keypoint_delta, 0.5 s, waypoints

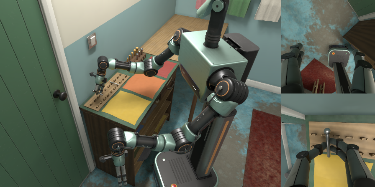R -289 951 1102, -23 96 -12, 34 20 92, 3, tips 0 -11 144, 12 10 146, -12 10 146. L -93 934 520, 0 100 0, -24 0 97, 126, tips 0 75 145, 12 -74 147, -12 -74 147. Base. Camera 1828, 0 66 75, 100 -1 0

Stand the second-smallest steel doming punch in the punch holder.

R571510601409428449393436440t500517492i500486493m500487494 L500500500499500500499500500 B500500500
